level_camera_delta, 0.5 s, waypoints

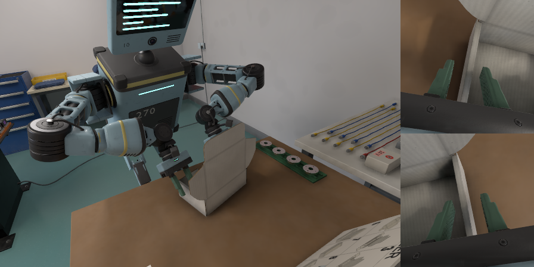R -87 500 559, 40 81 -43, -74 0 -67, 40. L 77 501 710, 41 80 -43, -73 0 -69, 40. Base. Camera 575, -4 46 89, 100 9 0

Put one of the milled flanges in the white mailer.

R479455481514509490506 L592459551508497508540 B500500500
